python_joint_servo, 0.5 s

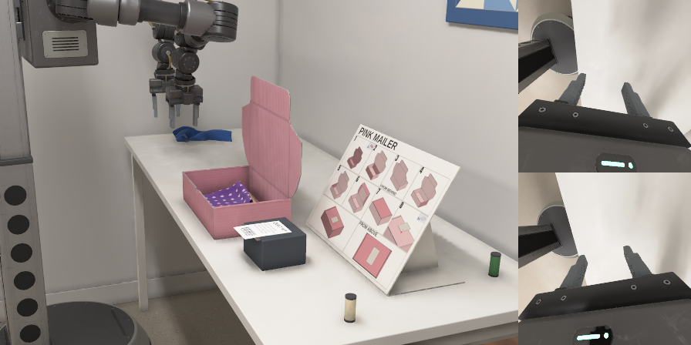R joints 82 14 -104 109 -69 -14 95, 422 -53 953, 0 14 -99, 100 -3 0, 66. L joints 90 19 -117 114 -60 -10 78, 422 122 952, -2 -9 -100, 97 -24 0, 66. Torso joints 867. Base. Camera -269 -2019 1412, 42 86 -29, 90 -44 1
right.servo_j([1.423, 0.237, -1.814, 1.904, -1.208, -0.241, 1.653])
right.gripper.move(0.066)
left.servo_j([1.571, 0.330, -2.046, 1.985, -1.042, -0.170, 1.353])
left.gripper.move(0.066)
torso.move(0.867)
base.move(0.000, 0.000, 0.000)

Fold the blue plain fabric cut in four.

right.servo_j([1.422, 0.240, -1.815, 1.906, -1.207, -0.243, 1.652])
left.servo_j([1.571, 0.327, -2.045, 1.984, -1.044, -0.169, 1.355])
base.move(0.000, 0.000, 0.228)
